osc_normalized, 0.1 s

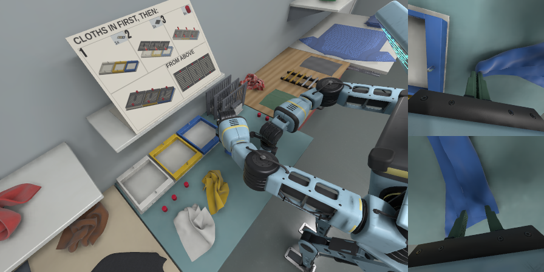R 466 81 26, 0 -1 -100, 23 -97 1, 40. L 641 151 50, -1 0 -100, -100 -2 1, 2. Base. Camera 282 596 821, 50 -42 -76, -71 -69 -9

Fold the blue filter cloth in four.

[0.002, 0.003, -0.010, 0.000, 0.000, 0.000, 0.27, 0.000, 0.000, 0.000, 0.000, 0.000, 0.000, 0.99, 0.000, 0.000, 0.000]
